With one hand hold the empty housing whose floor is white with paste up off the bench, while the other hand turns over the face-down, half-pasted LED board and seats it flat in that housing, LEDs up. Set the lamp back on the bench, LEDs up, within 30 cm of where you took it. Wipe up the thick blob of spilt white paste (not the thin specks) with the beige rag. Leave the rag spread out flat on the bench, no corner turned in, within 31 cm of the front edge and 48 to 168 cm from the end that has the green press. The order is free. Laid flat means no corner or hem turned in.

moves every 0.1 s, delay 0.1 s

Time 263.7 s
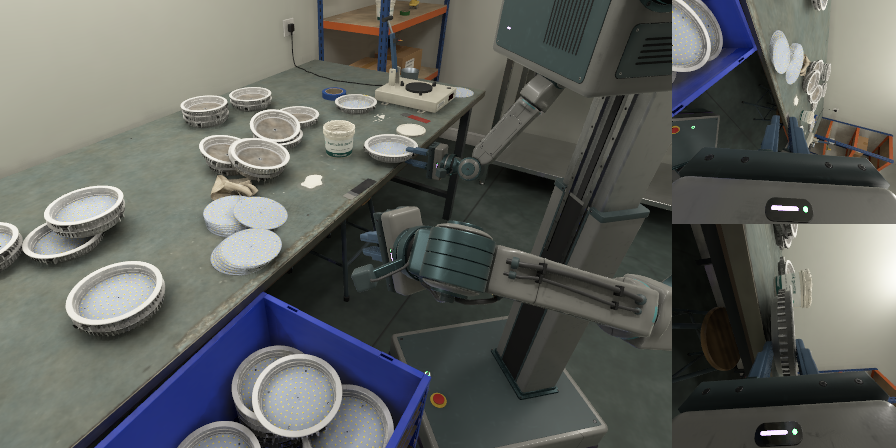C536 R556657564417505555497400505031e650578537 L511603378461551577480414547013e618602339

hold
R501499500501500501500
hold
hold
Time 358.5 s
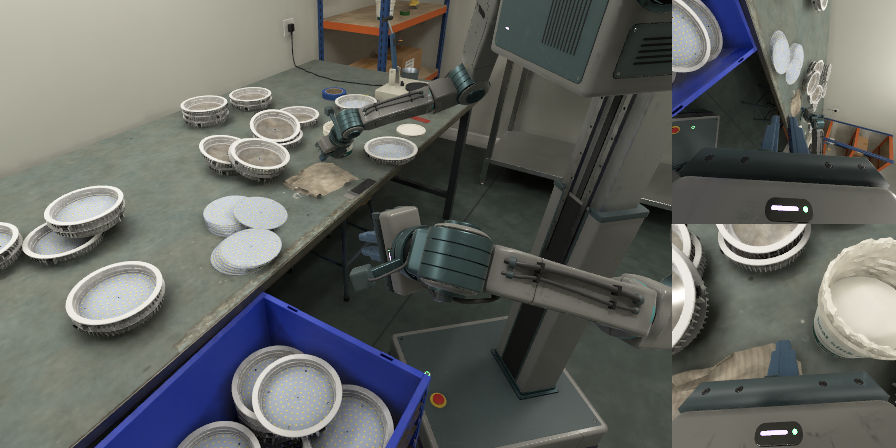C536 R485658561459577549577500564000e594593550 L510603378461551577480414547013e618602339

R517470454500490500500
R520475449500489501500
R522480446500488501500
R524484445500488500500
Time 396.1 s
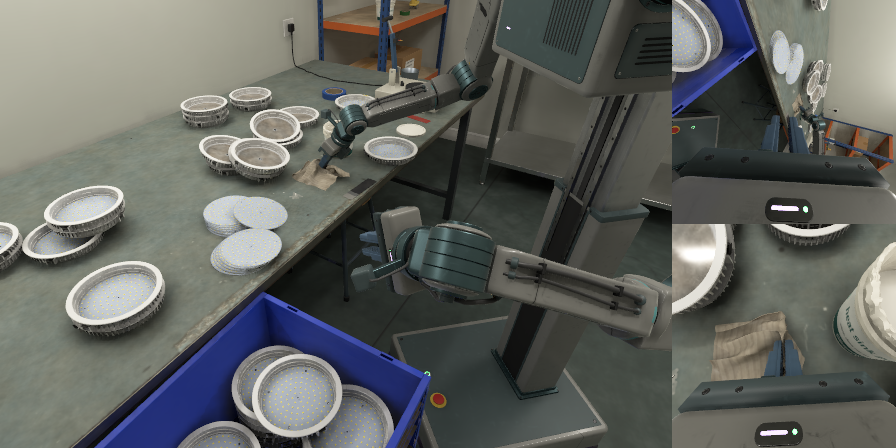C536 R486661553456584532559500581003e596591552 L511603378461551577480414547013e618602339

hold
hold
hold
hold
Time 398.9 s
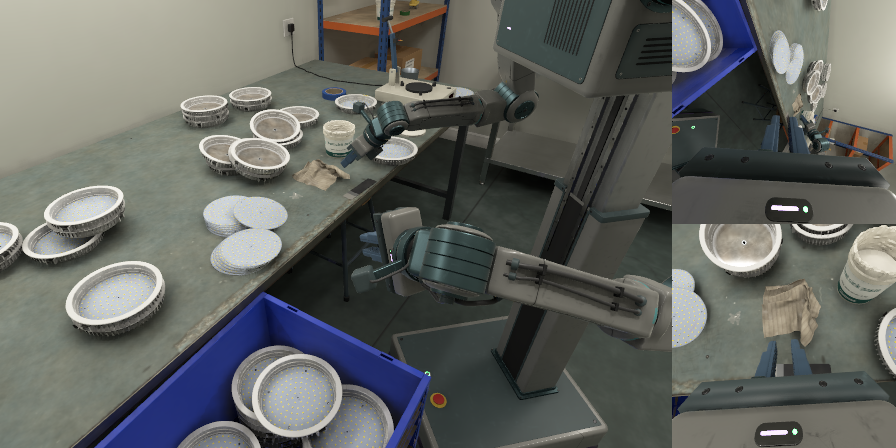C536 R505643521447577536556500583019e620598528 L511603377461551577480414547013e618602339

hold
R495502500500500500496
R488507501
R476515502
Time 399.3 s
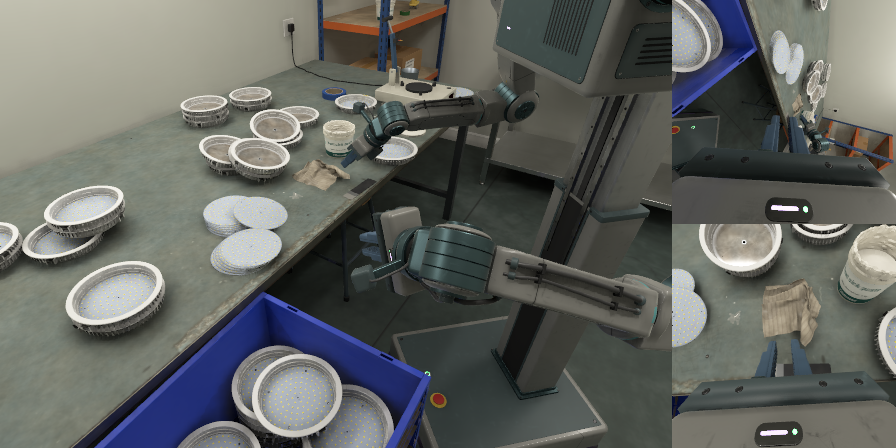C536 R505643521447577536556500583019e620598528 L511603377461551577480414547013e618602339

R467521502
R461526502
R462528502500500500496
R471527502
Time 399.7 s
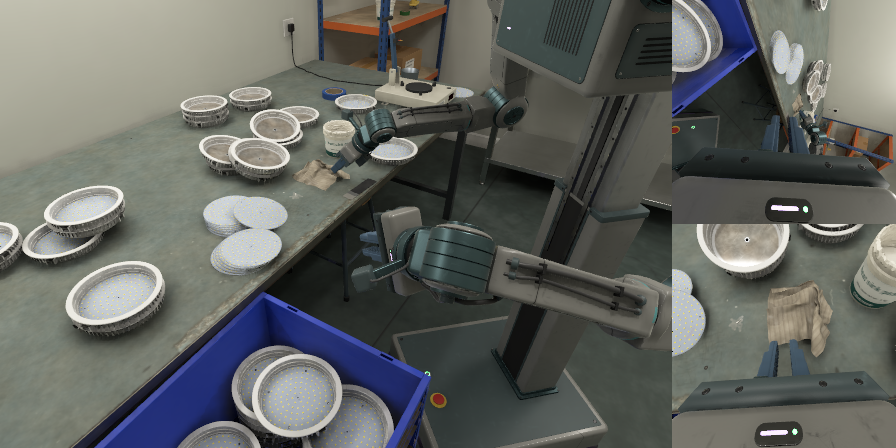C536 R495649522447577536556500583015e612602525 L511603377461551577480414547013e618602339

R481526501500500501497
R491523501
R497522500500499501497
R500517499500499500500
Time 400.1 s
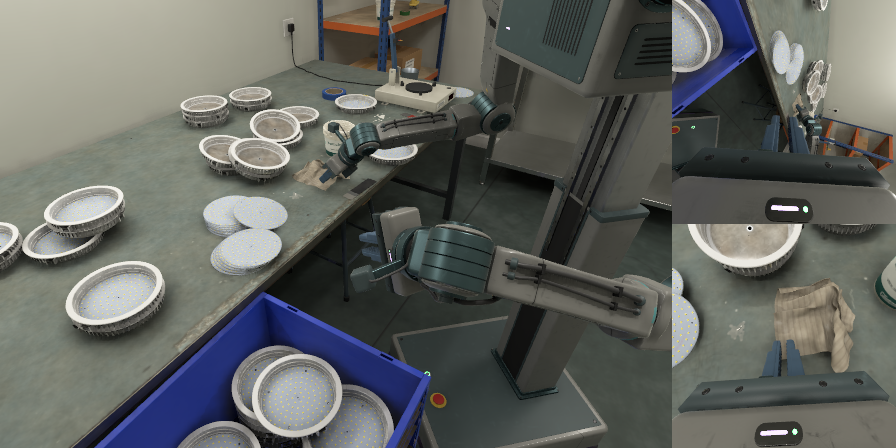C536 R487658522447577536557500583007e604604522 L511603377461551577480414547013e618602339

R501513497
R501507493
R501503488
R502503483
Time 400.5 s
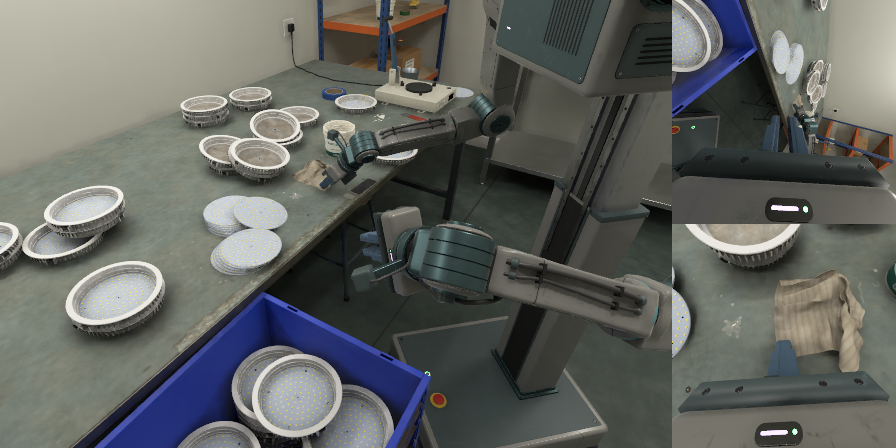C536 R487662521447576536556500583000e604605520 L511602377461551577480414547013e618602339

R502503480
R502503478
R502503477
R502503477
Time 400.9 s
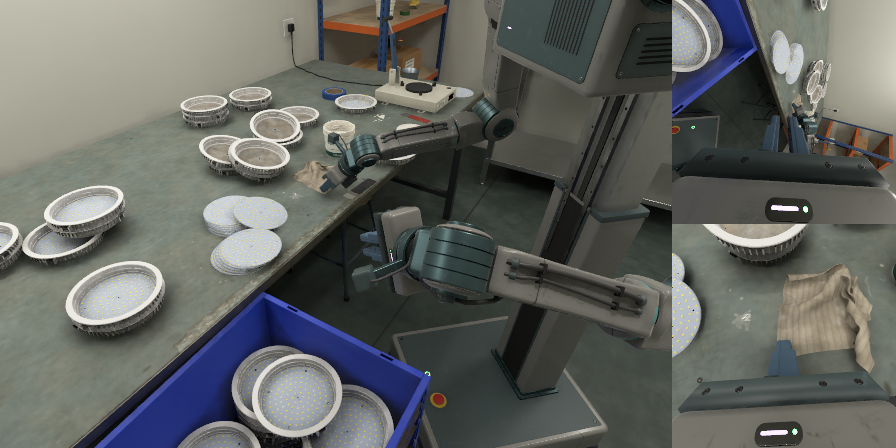C536 R487662516446576537556499583000e604606514 L511603377461551577480414547013e618602339

R503503478
R503502480
R502499483
R502493488
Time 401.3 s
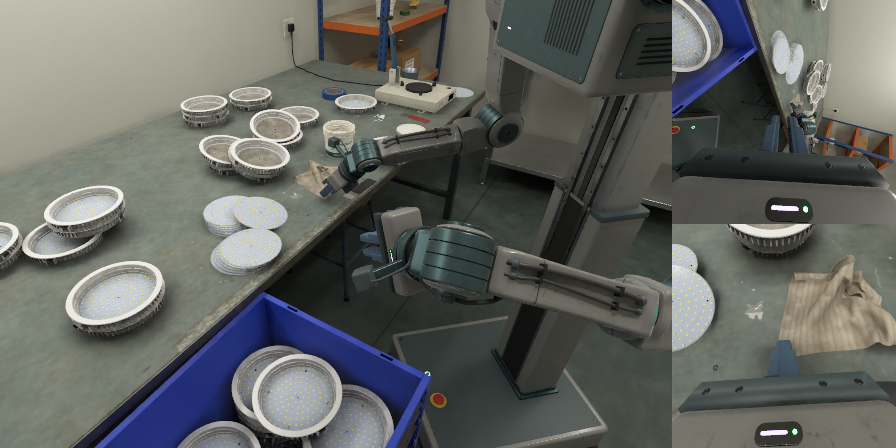C536 R488662509446576537556499583000e605607507 L511603377461551577480414547013e618602339

R502485493
R505475499
R510469505
R520467514
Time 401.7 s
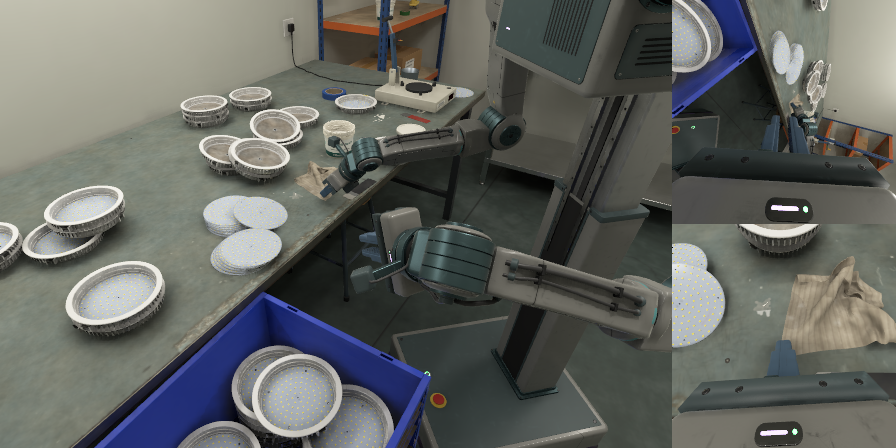C536 R488659506447577536556500583000e606607504 L510603377461551577480414547013e618602339

R529468521
R535470526
R537472527
R531477523
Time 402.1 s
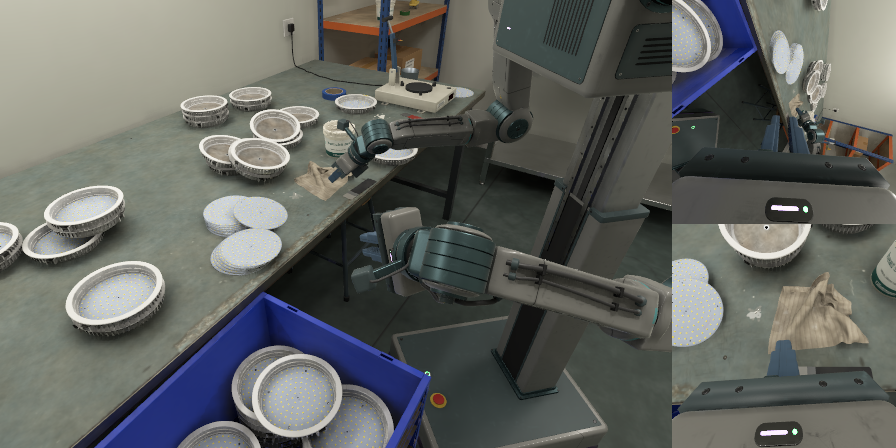C536 R497648513447577536556500583000e616603516 L511603377461551577480414547013e618602339

R524483517
R514490510
hold
hold
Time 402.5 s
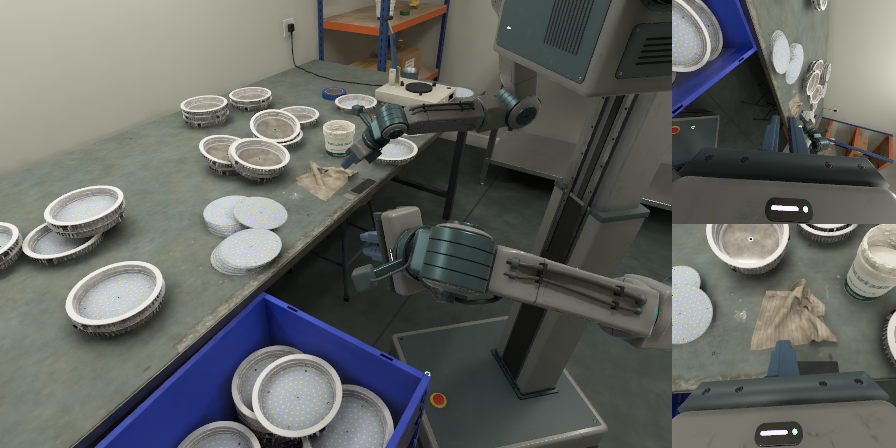C536 R504643518447577536556500583000e621600524 L511602378461551577480414547013e618602339

hold
R501499501
hold
R500500503500499500528
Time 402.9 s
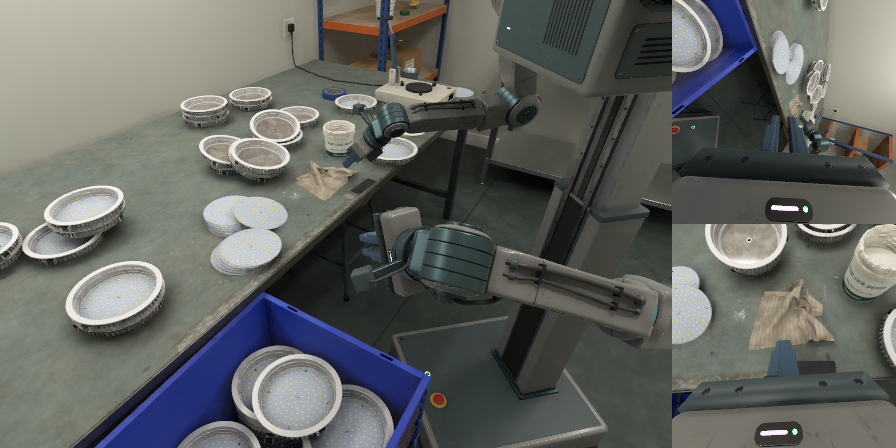C536 R504643518447577536556500583000e621600524 L511603377461551577480414547013e618602339

R497502505499497498500
R492506511498492496500
R486510518497487493500
R481513524497482491500
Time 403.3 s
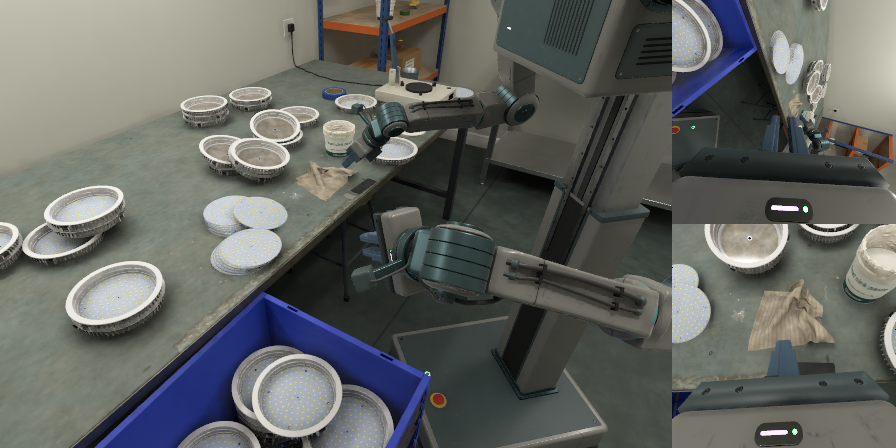C536 R503644519447578534553499585000e619599527 L511603377461551577480414547013e618602339

R479515529496479490500
R478516530496478489500
R478516531495478488500
R478516530496478489500
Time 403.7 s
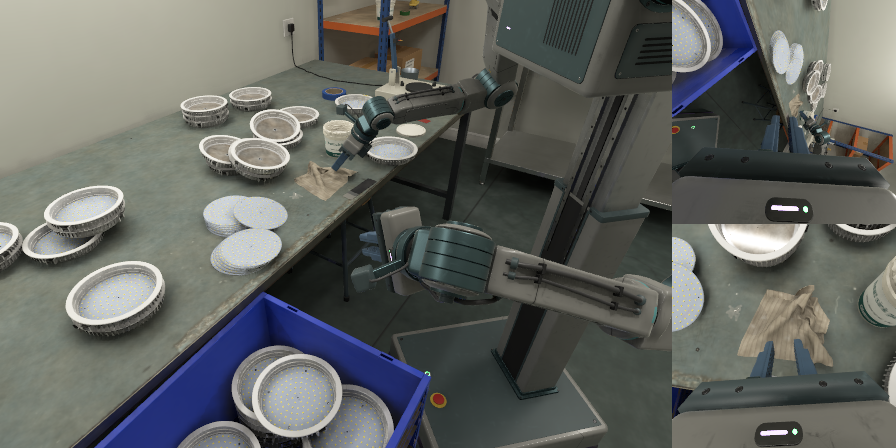C536 R497649527450584520534498594028e609593546 L511603378461551577480414547013e618602339

R480516528496480490500
R483516524497484492500
R488516518498490495500
R491517512499494497500
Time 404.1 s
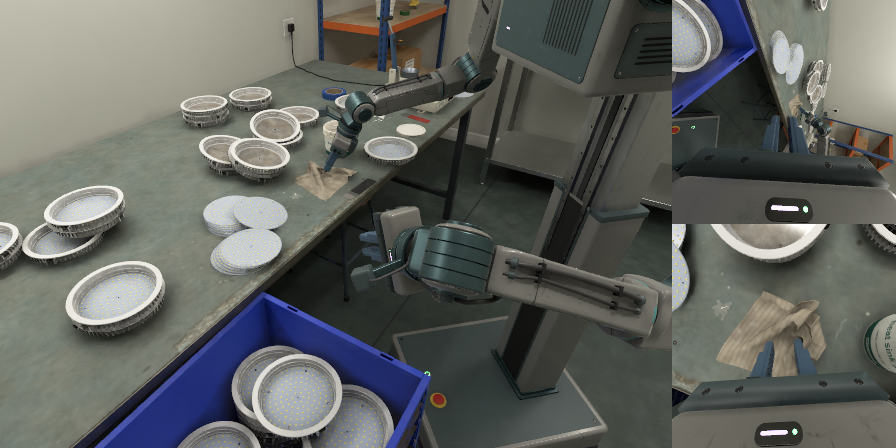C536 R490654536458590506512499599028e598587558 L511603378461551577480414547013e618602339

R494517508
R496515505
R498511504
R499508502
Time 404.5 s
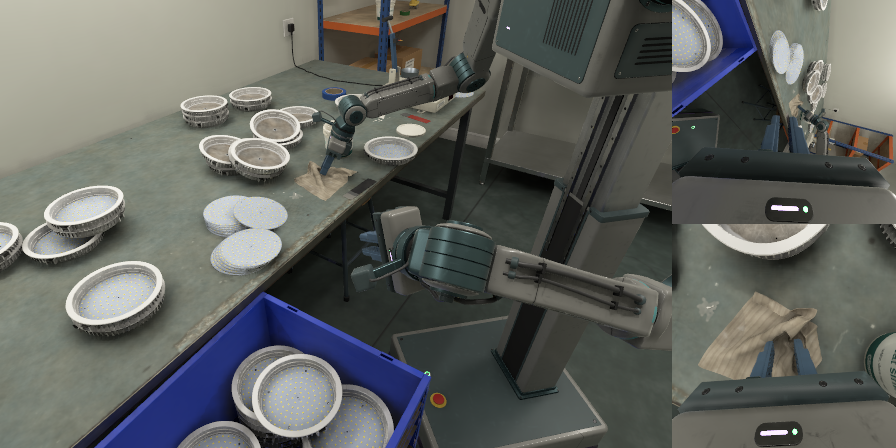C536 R487660540460592503507500600028e595588557 L511603378461551577480414547013e618602339

hold
hold
hold
hold
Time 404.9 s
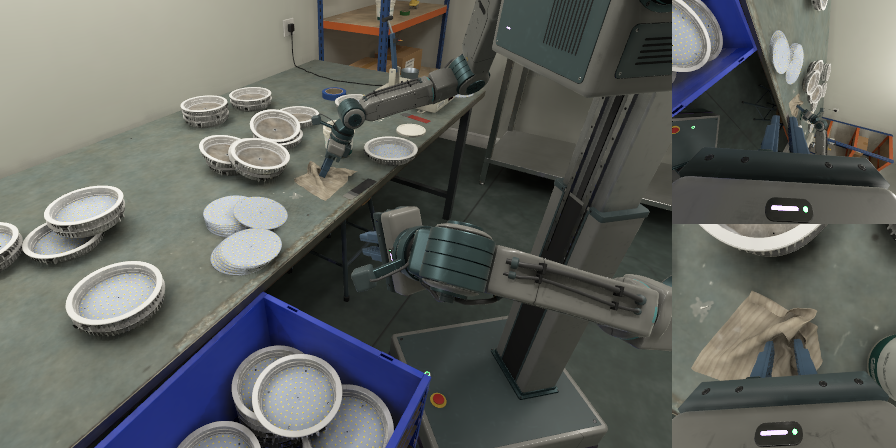C536 R486662540460591503507500600028e594589556 L511602377461551577480414547013e618602339

hold
R500501499500500500496
R500502496
R500503495
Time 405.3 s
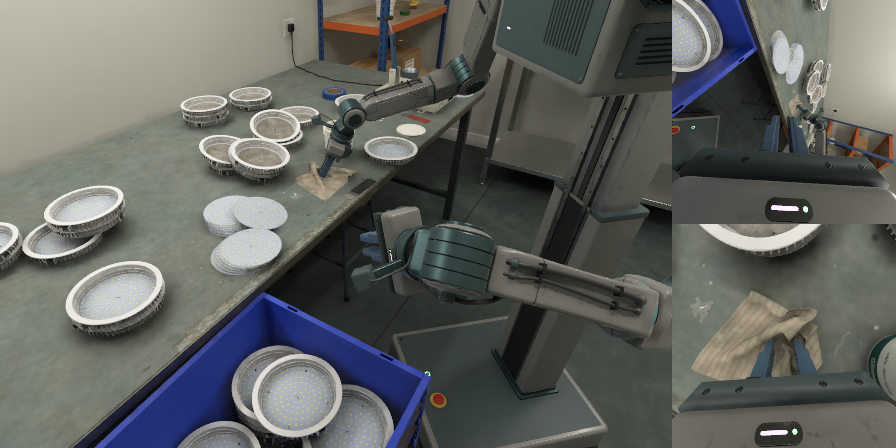C536 R486662540460591503507500600028e594589556 L511603377461551577480414547013e618602339

R500503494499500500496
R500501495
R501501496499500500496
hold
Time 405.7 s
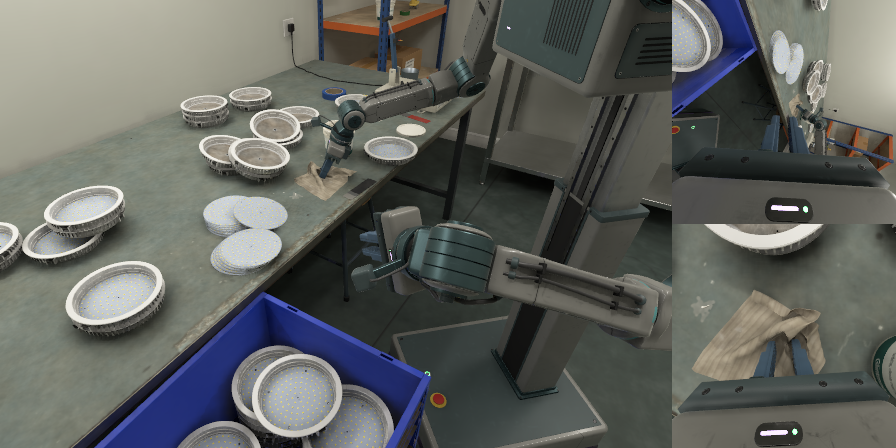C536 R486663539460591503507500600022e594590555 L511602378461551577480414547013e618602339

R501501498499500500496
hold
R501501498499500500496
hold
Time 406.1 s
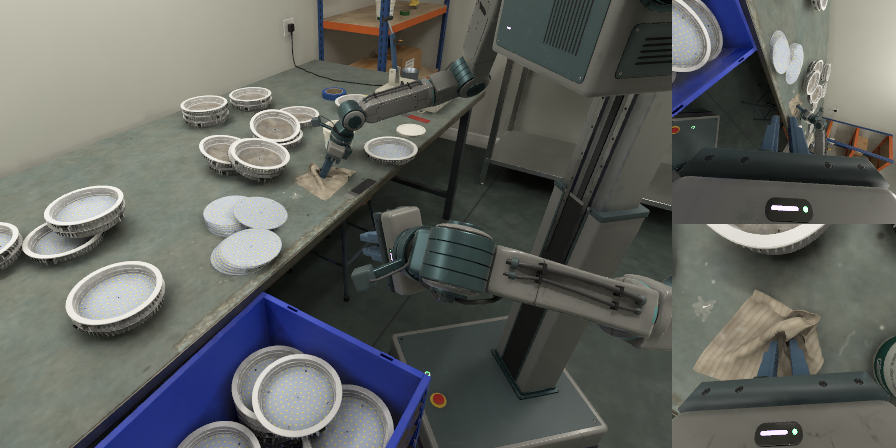C536 R486663539460591503507500600016e594590555 L511603378461551577480414547013e618602339

R501501498500500500497
R501499499
R501496499499500500497
R501491500
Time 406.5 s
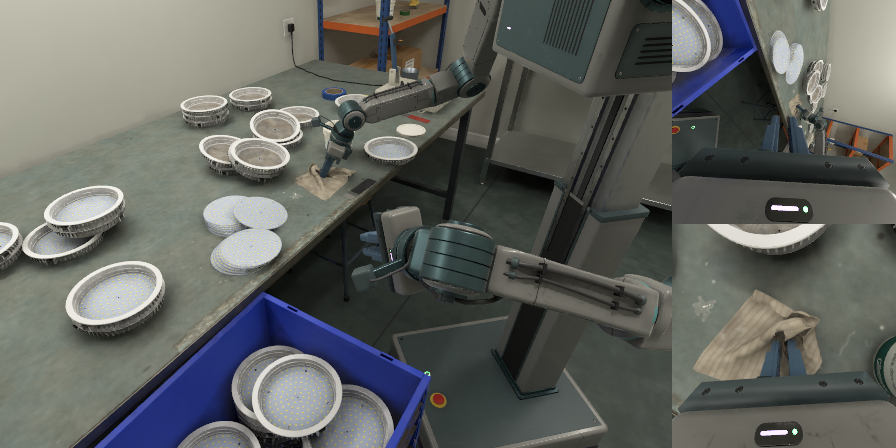C536 R486663539460591503507499600005e595590555 L511603378461551577480414547013e618602339

R501485500499500500497
R501480501500500501500
R501477502
R501476503500500502500
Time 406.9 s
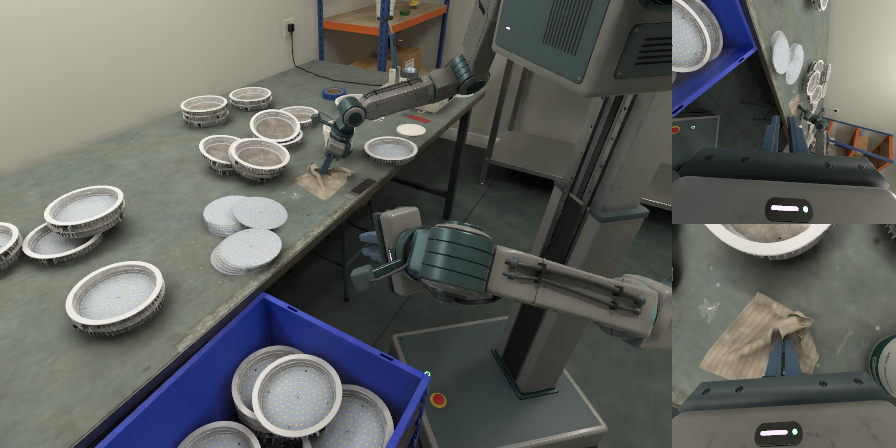C536 R486659539460591503507500600002e595588557 L511603378461551577480414547013e618602339

R501476503500500503500
R501475504500500504506
R501475503500500504500
R501475504500500504500
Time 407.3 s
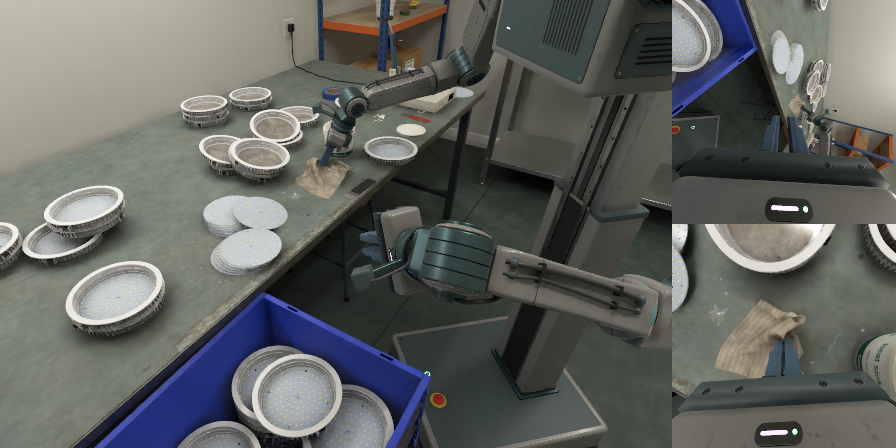C536 R486652540457590503507500600002e595583563 L511603378461551577480414547013e618602339

R501475503500500504500
R501476503500500504500
R501478503501500504500
R501481503
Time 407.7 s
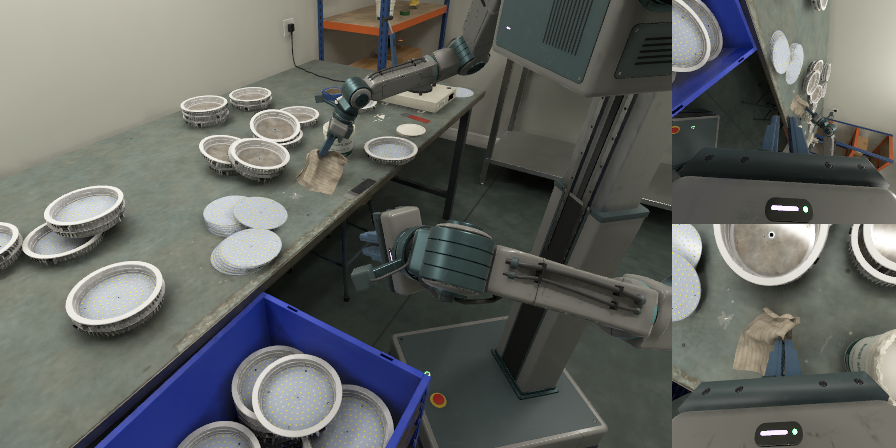C536 R486645541453588503507501600002e596577569 L511603378461551577480414547013e618602339

R501486502500500502500
R501491501500500502500
R501495500
hold
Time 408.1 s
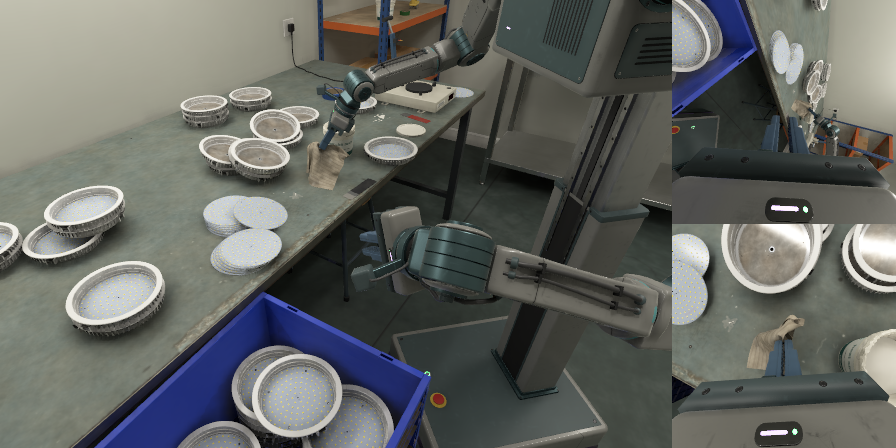C536 R486640542451587503507500600002e596572573 L511603378461551577480414547013e618602339

hold
hold
hold
hold
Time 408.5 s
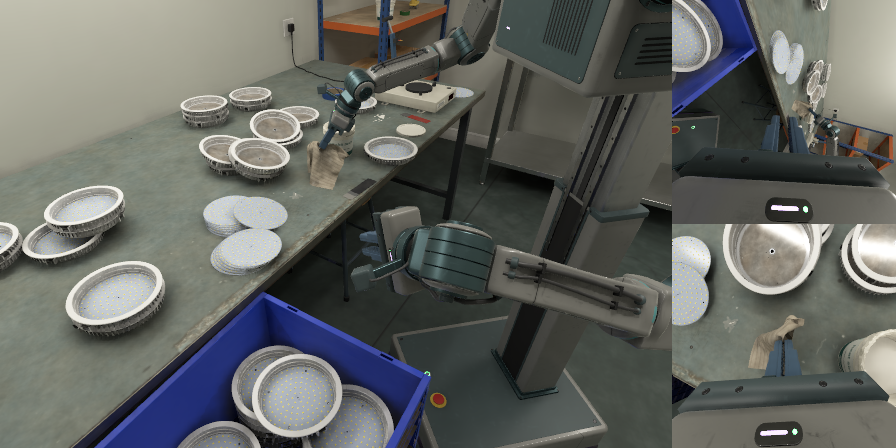C536 R486640542450587503507500600002e596572574 L511603378461551577480414547013e618602339

hold
hold
R501500499
R501503498500500499500
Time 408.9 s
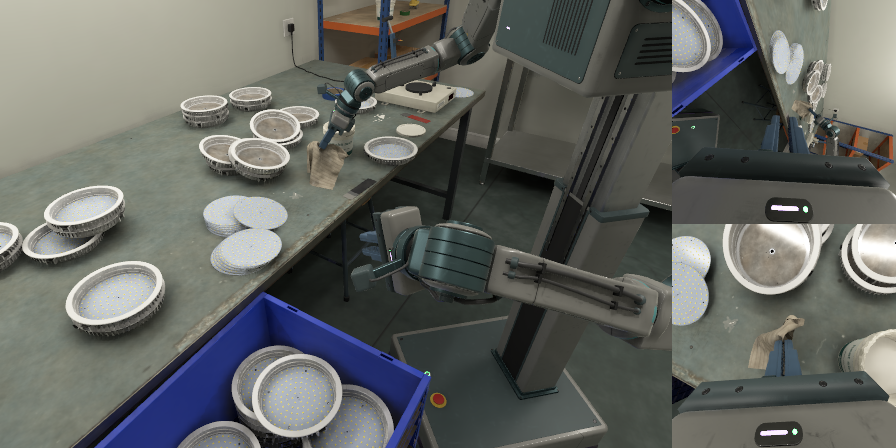C536 R486640542450587503507500600002e596572574 L511603378461551577480414547013e618602339

R501507496
R501510493500500498500
R501511490500500498500
R501512489500500498500
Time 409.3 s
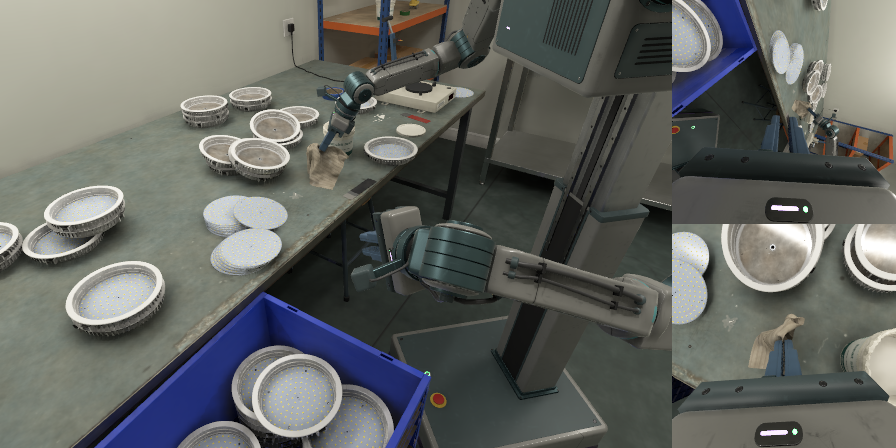C536 R487642541451587503507500600002e596575571 L511603378461551577480414547013e618602339

R501512487500500498500
R501512487500500498500
R501512486
R501512486500500498500
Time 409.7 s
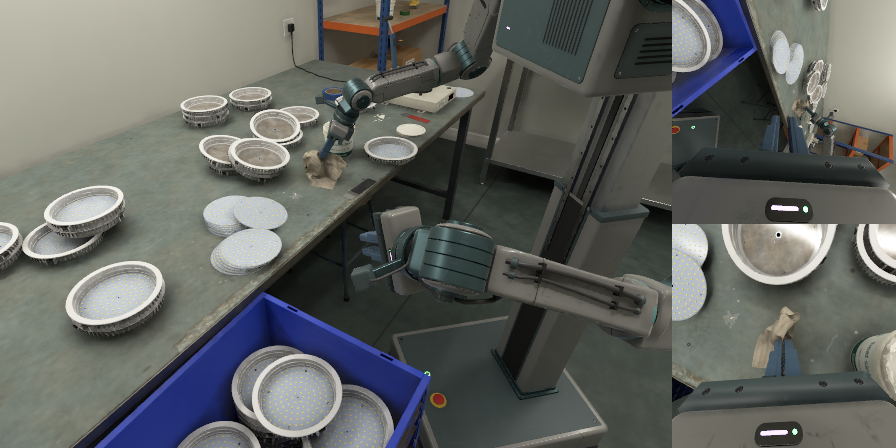C536 R486646538453588503507500600002e597581565 L511603378461551577480414547013e618602339

R501512486500500498500
R500511486
R501511486500500498500
R501511486500500498500
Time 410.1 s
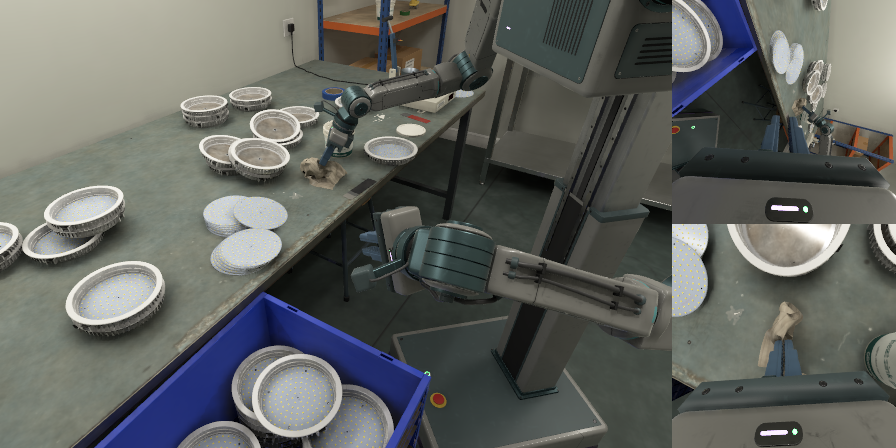C536 R487650533455589503507500600002e597587558 L511603378461551577480414547013e618602339

R501510486
R501510486499500498500
R501508489
R501506492
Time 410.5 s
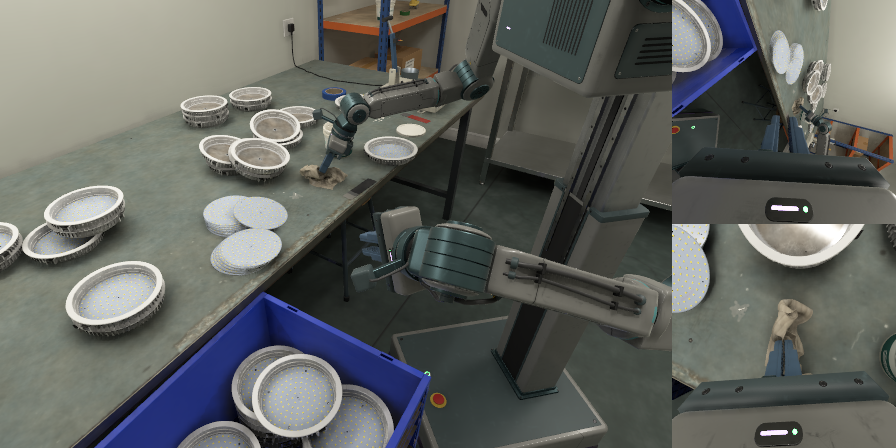C536 R487654529457590503507500600002e597592552 L511603378461551577480414547013e618602339

hold
hold
hold
hold
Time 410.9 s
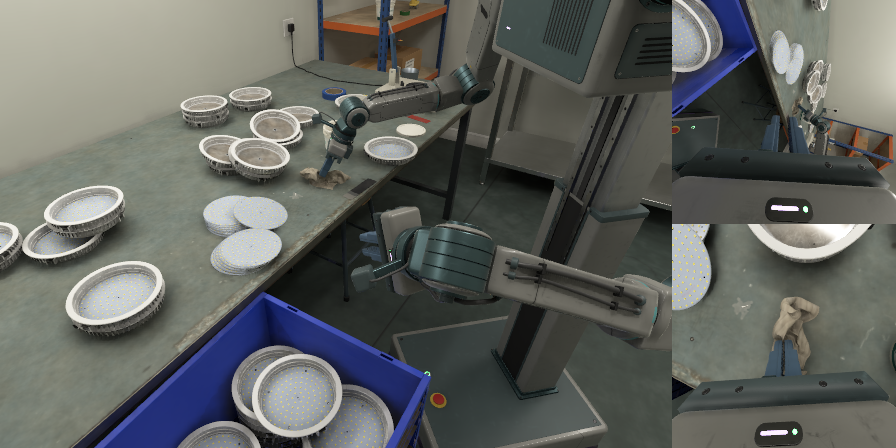C536 R487656527458591502507500600002e597593549 L511603378461551577480414547013e618602339

hold
R501496500
R501492502
R501486504501500501500
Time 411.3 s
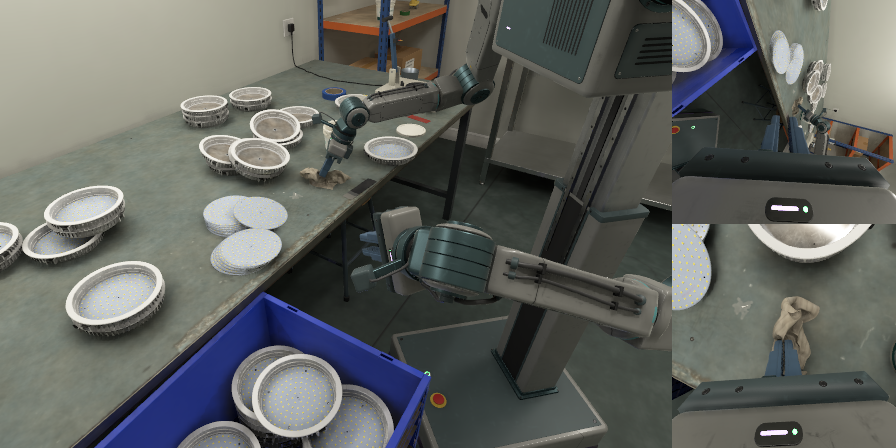C536 R487656527458591502507501600002e597593549 L511603378461551577480414547013e618602339

R500480506501500502500
R500475507500500503500
R500472509500500503500
R501472509500500503500
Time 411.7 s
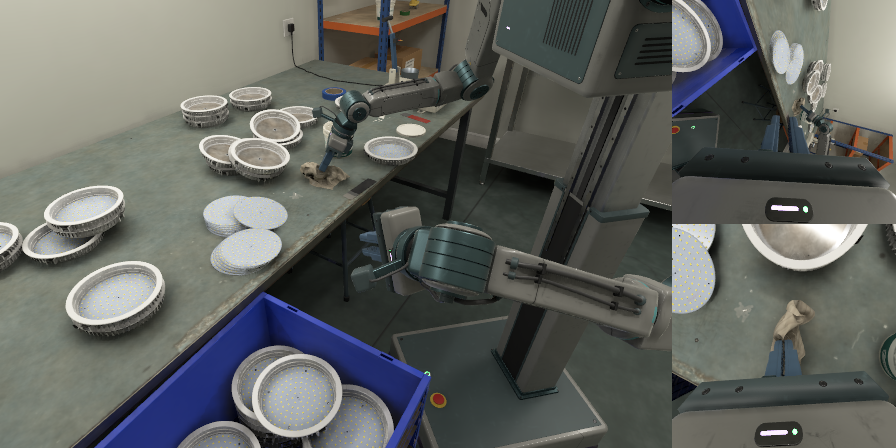C536 R486650528456590503507500600002e597591553 L511603378461551577480414547013e618602339

R501473511500500503500
R501478513500500503500
R501484516
R501492519
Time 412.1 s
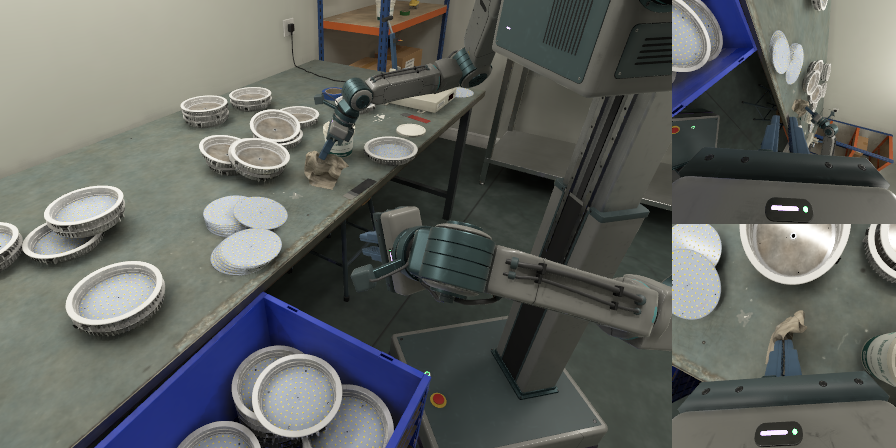C536 R487642532453588503507500600002e596582564 L511603378461551577480414547013e618602339

R501499522
R501504524
R500505525
R500506525500501499500
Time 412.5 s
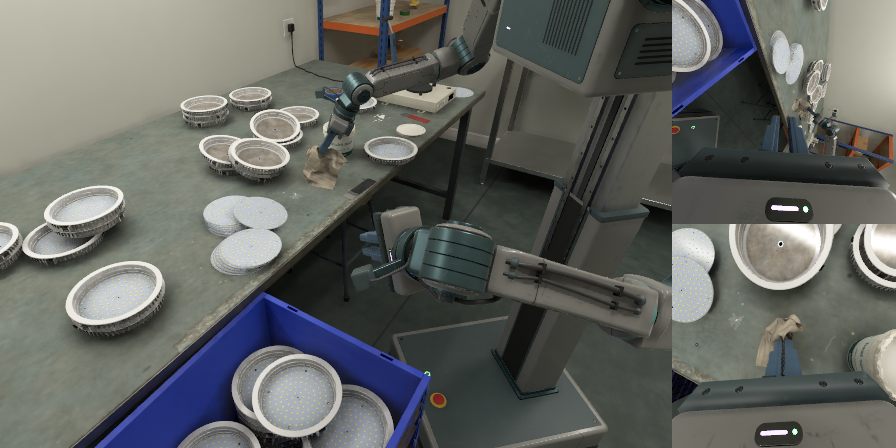C536 R486641538453588503507500600002e596577569 L511603378461551577480414547013e618602339

R501506525
R501506526500502499500
R501506525500503499500
R501506525501503499500
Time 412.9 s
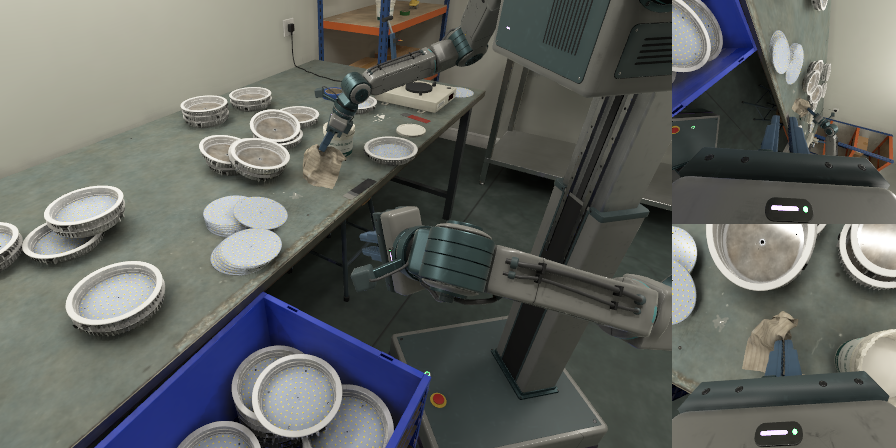C536 R486644547454589503508501600002e595572573 L511603378461551577480414547013e618602339

R501505522500503499500
R501504518501503499500
R501502513
R501501507
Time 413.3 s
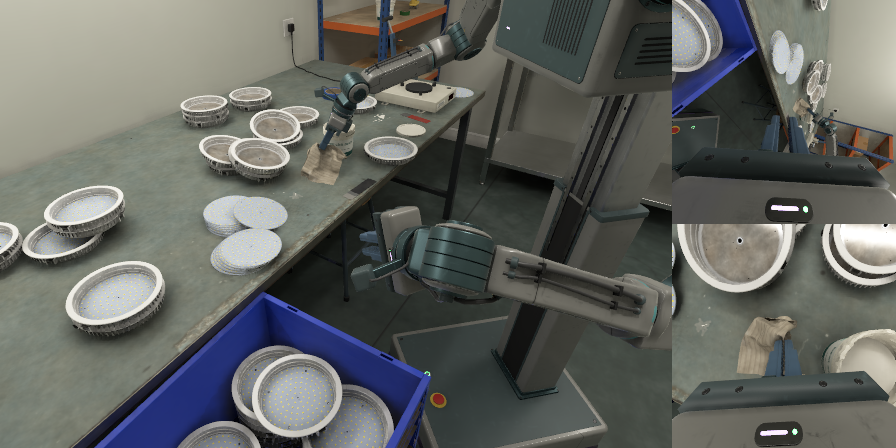C536 R486646554455589505511500599002e594569576 L511603378461551577480414547013e618602339

hold
R501499501
hold
hold
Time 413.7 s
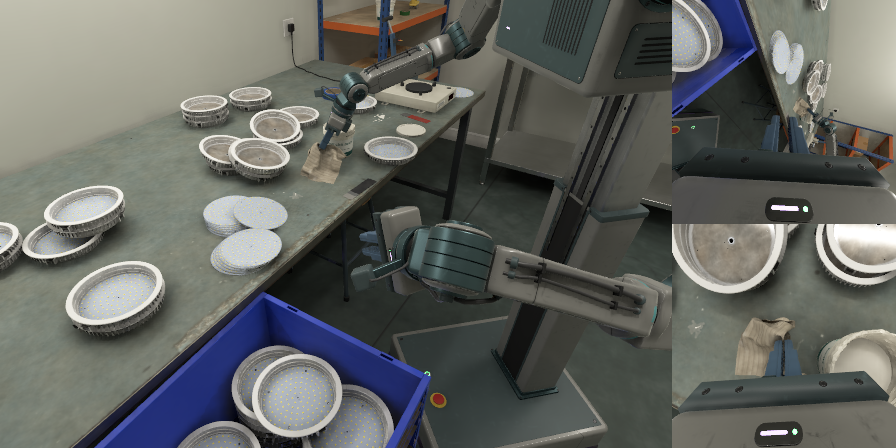C536 R486646556455589506512500599002e593569576 L511603378461551577480414547013e618602339

hold
R501500498
R502503497500501500500
R502508495500502500500
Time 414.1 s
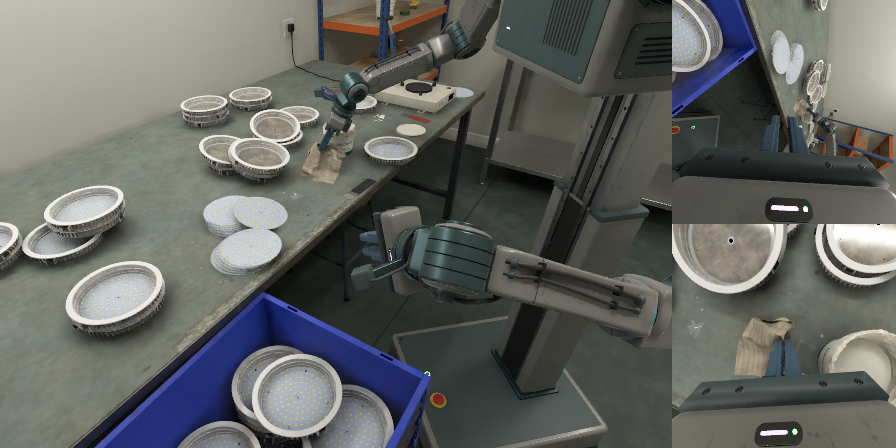C536 R486647556455589506512500599002e593569576 L511603378461551577480414547013e618602339

R503511493500503500500
R503514491500504500500
R504515490500504500500
R504515489500504500500
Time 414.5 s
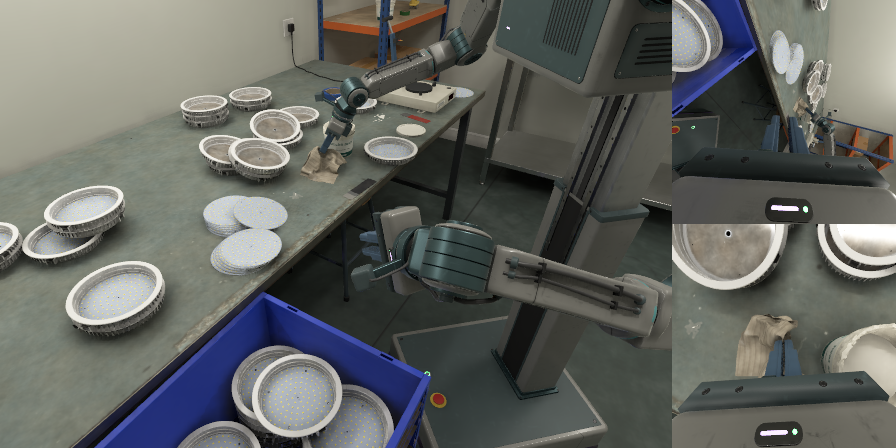C536 R486650554456589507515500599002e594573573 L511603378461551577480414547013e618602339

R505514489500504500500
R504512488500504501500
R504511487500504501500
R504511487500504500500
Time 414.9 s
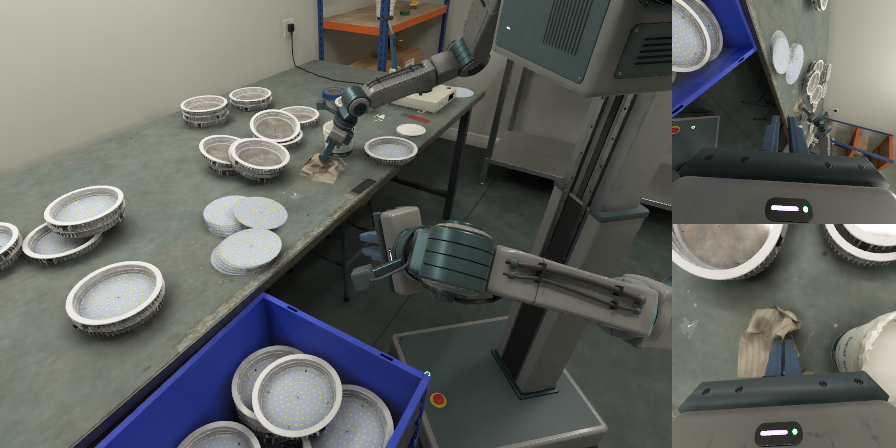C536 R488656550456589509520500598002e597581565 L511603378461551577480414547013e618602339

R505510488500504500500
R504508491
R504506493500502500500
R502503496
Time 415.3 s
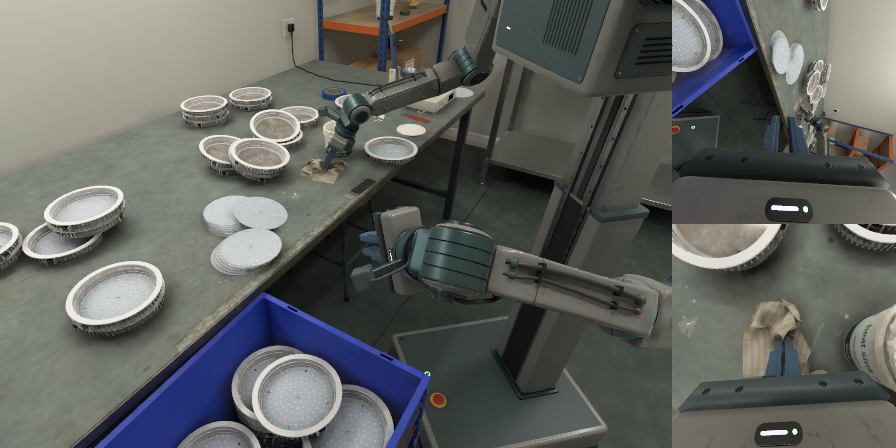C536 R489659547456589511523500597002e598584561 L511603378461551577480414547013e618602339

hold
hold
hold
hold
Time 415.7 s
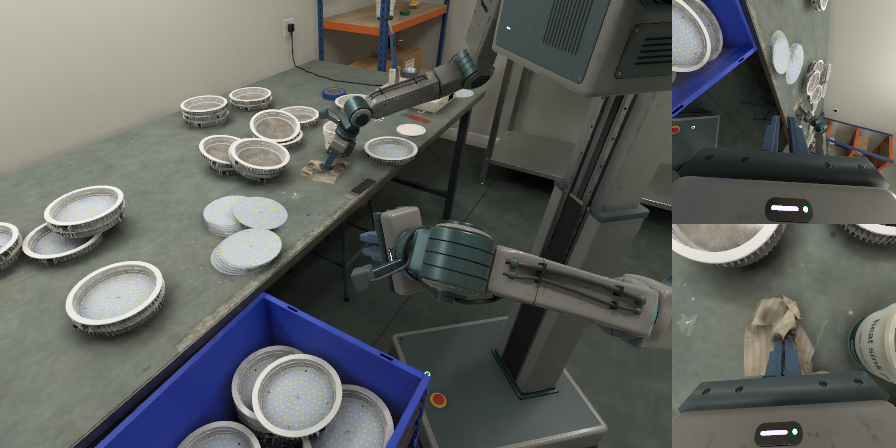C536 R489660546456589511524500597002e598586560 L511603378461551577480414547013e618602339

R501499500500500500516
hold
hold
hold
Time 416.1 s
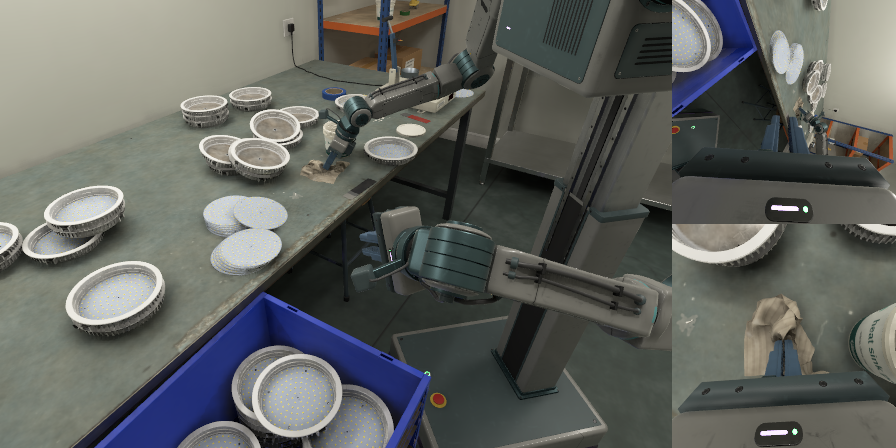C536 R489660546456589511524500597009e598586560 L511603378461551577480414547013e618602339

hold
hold
hold
hold
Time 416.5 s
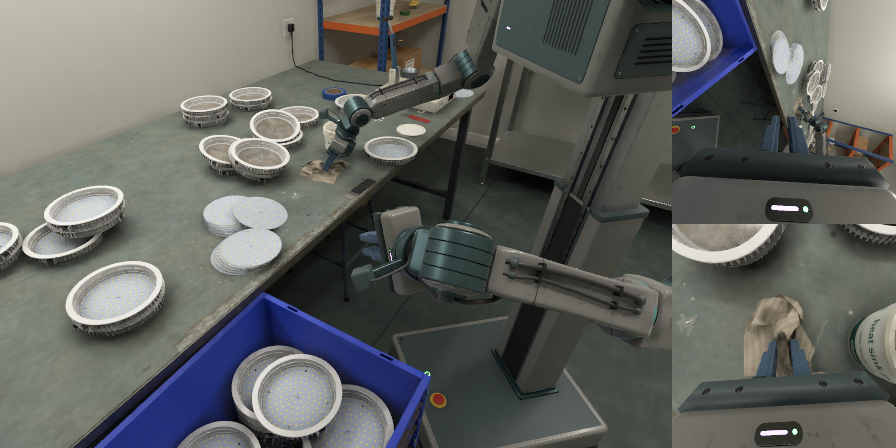C536 R489660546456589511524500597018e598586560 L511603378461551577480414547013e618602339

hold
hold
R501497500
R501495499500501501500
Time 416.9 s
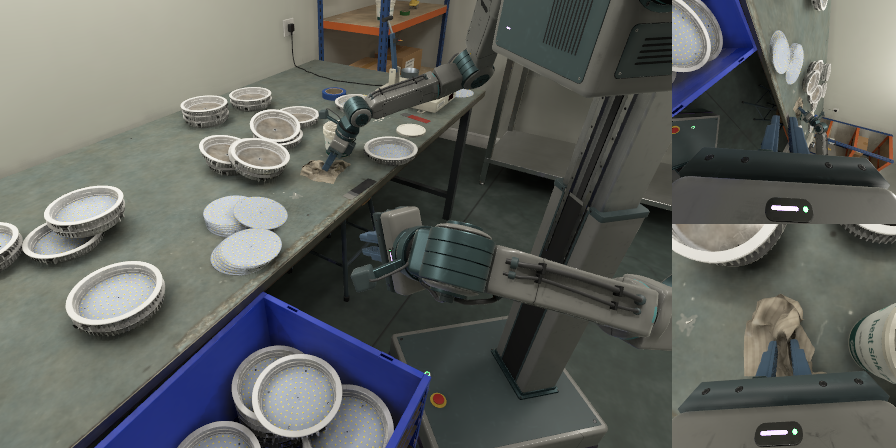C536 R489660546456589511524500597018e598586560 L511603378461551577480414547013e618602339

R501491499500502502500
R502485498501504503500
R503480496501506503500
R506476492502507504500
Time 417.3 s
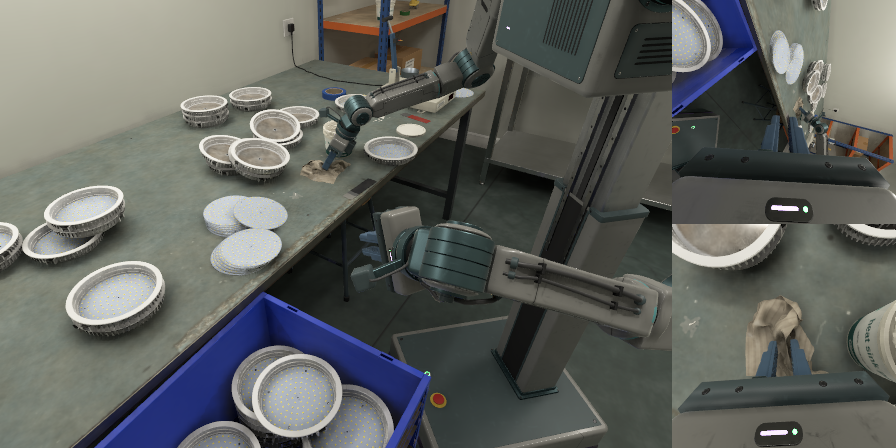C536 R489658546455589512526500597018e599585561 L511603378461551577480414547013e618602339

R509475487502509505500
R515477478503510506500
R521480470503512507500
R527482463504513508500
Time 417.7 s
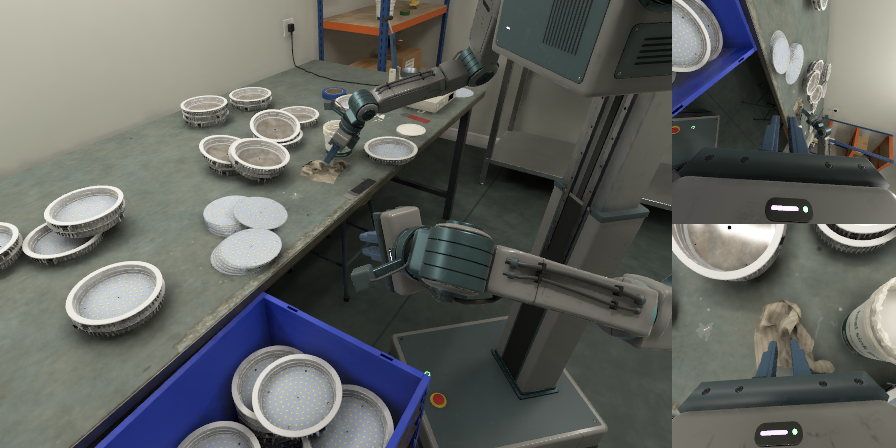C536 R491651543452586518534499594018e602584561 L511603378461551577480414547013e618602339

R529482461504514509500
R530483461504514508500
R526485465504513508500
R521488472503510506500
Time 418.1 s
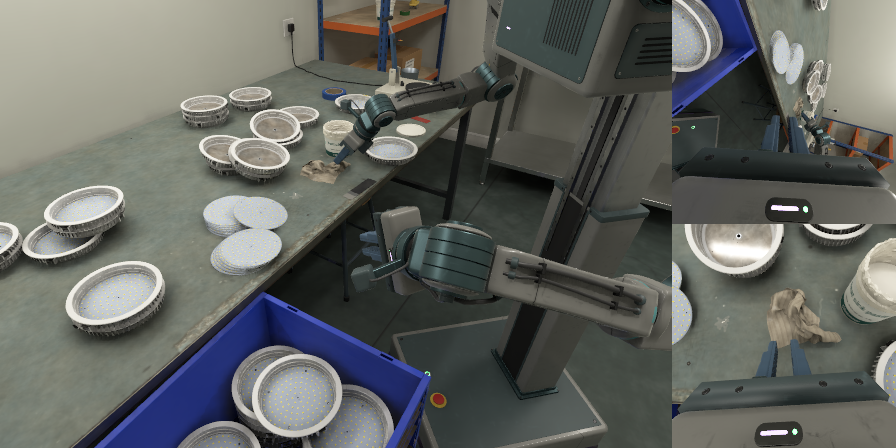C536 R500646531448581528548500588018e613592547 L511603378461551577480414547013e618602339

R515492481502507504500
R509495489
hold
R502499499
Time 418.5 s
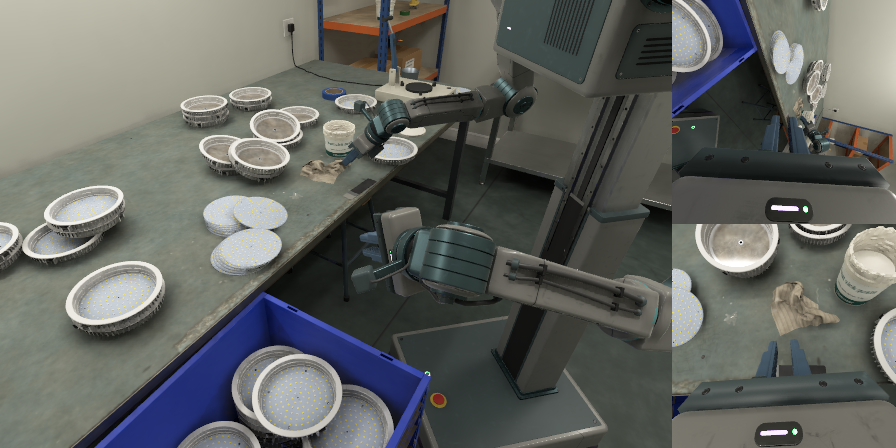C536 R506643523447577535556500583018e621596532 L511603377461551577480414547013e618602339

hold
hold
R496503503500500500482
R491507507
